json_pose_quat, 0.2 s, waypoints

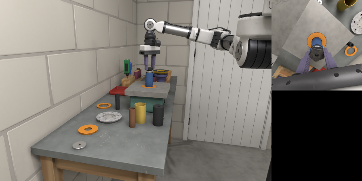R 743 -182 232, 0 0 -100, 30 95 0, 36. Base. Camera 205 700 377, 56 -78 -26, -81 -58 0
{"arm": {"position": [0.743, -0.182, 0.232], "rotation": [0.001, -0.153, -0.988, 0.000], "gripper": 0.036}, "base": [0.000, 0.000, 0.000]}

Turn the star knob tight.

{"arm": {"rotation": [0.001, -0.297, -0.955, 0.000], "gripper": 0.026}}
